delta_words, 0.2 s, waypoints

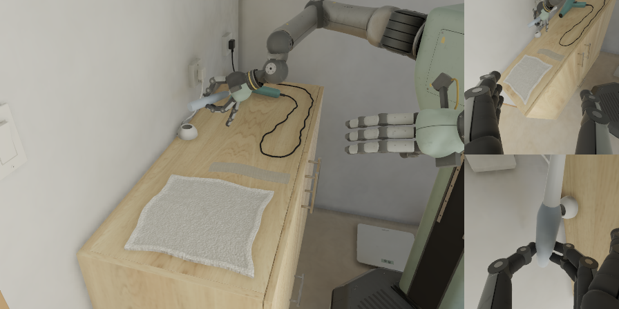R -74 491 1119, -85 47 22, 40 87 -28, 20, tips 0 -15 143, 23 103 128, 0 23 144, -23 19 144. L 271 350 587, -53 56 63, 84 43 32, 126, tips 0 76 145, 23 -74 147, 0 -74 147, -23 -74 147. Camera 655, 0 53 85, 100 0 0

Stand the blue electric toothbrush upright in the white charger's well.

R left 20 up 4 away 8 tipaway 14 ccw 7 close 15t500523488i500500500m500481493r500484493 L right 0 tipaway 0
